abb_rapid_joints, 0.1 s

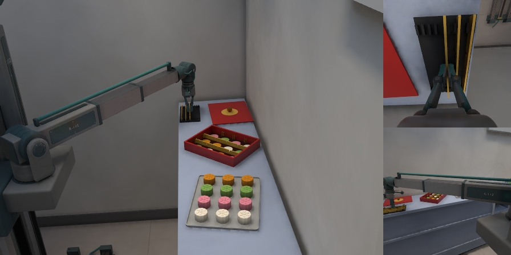R joints -48 91 234 234 0 -91 -40, 666 694 34, 0 0 -100, -100 2 0, 3. Torso joints 600. Base. Camera 671 -1398 938, 0 90 -44, 100 -3 -6
MoveAbsJ [-48.4,91.3,233.9,233.9,0.1,-91.3,-40.5], vmax, fine, tool0;
g_MoveTo 2.8;
Set_torso [600.0];
Set_base [0.0,0.0,0.0];

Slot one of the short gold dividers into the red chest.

MoveAbsJ [-47.2,93.3,230.4,230.4,0.1,-93.3,-40.9], vmax, fine, tool0;
g_MoveTo 0.0;
Set_base [0.0,-0.2,0.0];
